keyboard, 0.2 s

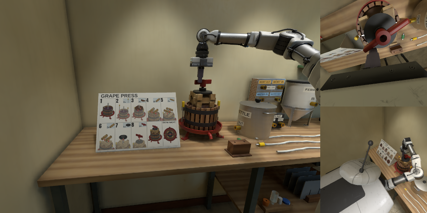R 221 71 828, 0 100 1, 100 0 3, 0. Base. Camera 407, 0 26 97, 100 -1 0

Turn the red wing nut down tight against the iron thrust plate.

> a9 f1 w33
